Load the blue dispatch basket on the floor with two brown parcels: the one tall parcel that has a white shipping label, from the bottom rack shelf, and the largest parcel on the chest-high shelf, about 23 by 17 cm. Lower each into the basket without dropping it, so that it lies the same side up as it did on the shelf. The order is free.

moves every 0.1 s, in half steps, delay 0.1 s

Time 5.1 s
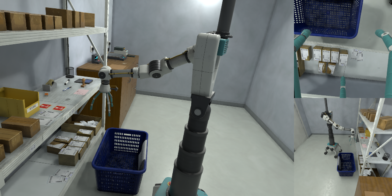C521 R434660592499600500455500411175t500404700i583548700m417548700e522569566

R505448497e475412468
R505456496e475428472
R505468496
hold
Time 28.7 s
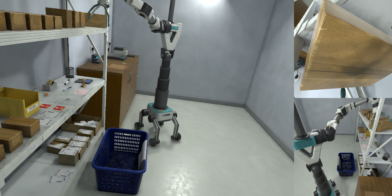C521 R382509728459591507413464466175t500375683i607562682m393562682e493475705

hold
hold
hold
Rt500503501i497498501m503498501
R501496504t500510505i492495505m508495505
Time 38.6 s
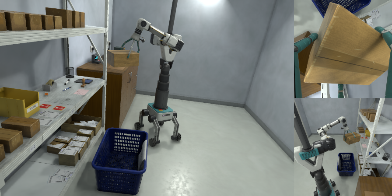C521 R464574689469595494418470451172t500422703i586541698m407545693e569539703

R503558503t501504501m539495509e492578477
R503558503t501504501e494578476
R503558503t501504501i455496507m540495509e494578476
R503556503t501505501e494576473
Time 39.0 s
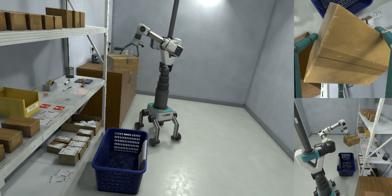C521 R464584689469595494418470451172t500422703i586541698m407545693e568551700

R503556503t501506501i453495507m542494509e494576473
R501556504501500504500t501507501i452495507m543494509e492578471
R501558504t501506501e494578470
R501558504t501506501e493580469
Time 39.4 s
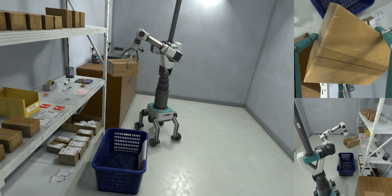C521 R464594689469595495418470451171t500423703i586541698m407545693e568562696

R503560503498500504500t501505501e493580469
R504558504t501505501e491578467
R504558504t501504501i452496507m542495509e493578466
R504556504t501504501e491576464
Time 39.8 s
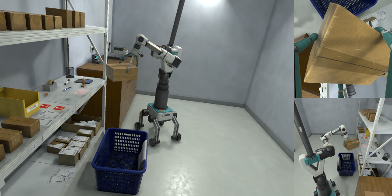C521 R464604689468595495418470450172t500423703i586541698m407545693e567574691

R503554503t501504501e490576463
R503556503t501505501i451495507m544494509e489576461
R501554504t501505501e489576461
R501556504t501505501e487576460
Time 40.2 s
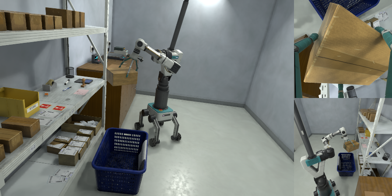C521 R464614689468595495418470450172t500423703i586541698m407545693e566585685

R501556504t501505501i450495507e487576460
R501556504t501505500e487576460
R501556504t501505500e487576460
R501556504t501504501e484576460
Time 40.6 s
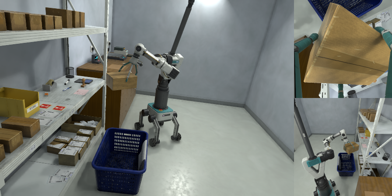C521 R464624689468595495418470451172t500423703i586541698m407545693e565596679

R501556504t501502501i452497507m542496509e484574460
R501552504t501500500i455499506m539498508e484572460
R503546506t501502500i452497507m542496509e482566460
R503540506497500503500t501504501i450496507m544495509e479562460
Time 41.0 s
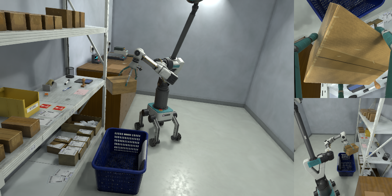C521 R464634689468595495419470450172t500422703i586541698m407545693e562606673

R503532506t501504501i452496507m543495509e483554470
R501522504t501502501i453497507m542496509e487538477
R500512506t501503500i451496507m544495509e495528489
R501502507497500503500t501504501i450496507
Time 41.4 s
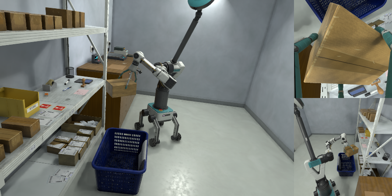C521 R464640689469595494418470451172t500422703i586541698m407545693e559614667

Rm545495509
Rt501503501m544495509
Rt501503500
Rt501503500m545495509
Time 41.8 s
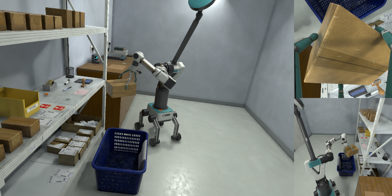C521 R464641689469595494418470451172t500423703i586541698m407545693e558615666

Rt501503500
Rt501502501i450497507m544496509
R501494501t501501500i452498506m542497508
R503514497500494503500t501500500i453499507m541497509e525496507
R505540490501486501500t501502500i451497507m544496509e546480511
R508574479501476501500t501502500i452497506m543496509e562480516
R511600471501468501500t501501500i453498506e557508518
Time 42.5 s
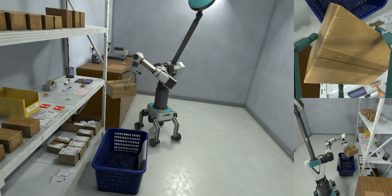C521 R464643689469595493419470449173t500422703i586542698m406546693e561614667

R511620465503460503500t501500500i454499506m541497508e547542519
R513630464504458502500t501499500i456499506m540499508e539566518
R513634464503456503500t501498500i458499506m538499508
R514634465501456501500t500507501i464487507m536486510
